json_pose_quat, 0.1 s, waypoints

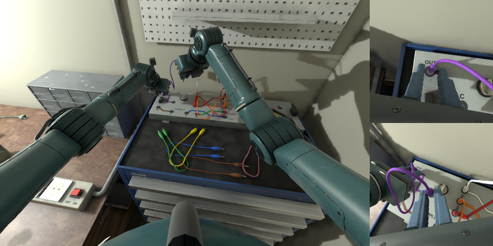R 693 0 1137, 58 31 -76, 46 -89 -1, 10. L 766 103 1018, 63 -17 -75, -26 -97 0, 22. Base. Head 0 43. Camera 112 0 1426, 73 0 -68, 0 -100 0
{"right": {"position": [0.693, 0.000, 1.137], "rotation": [0.087, -0.911, -0.221, -0.338], "gripper": 0.010}, "left": {"position": [0.766, 0.103, 1.018], "rotation": [0.048, 0.928, -0.122, 0.348], "gripper": 0.022}, "base": [0.000, 0.000, 0.000], "head": [-0.001, 0.752]}

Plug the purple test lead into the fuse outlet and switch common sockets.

{"right": {"position": [0.693, 0.000, 1.136], "rotation": [0.083, -0.909, -0.226, -0.339], "gripper": 0.000}, "left": {"position": [0.761, 0.104, 1.025], "rotation": [0.044, 0.929, -0.124, 0.346]}, "head": [-0.012, 0.748]}
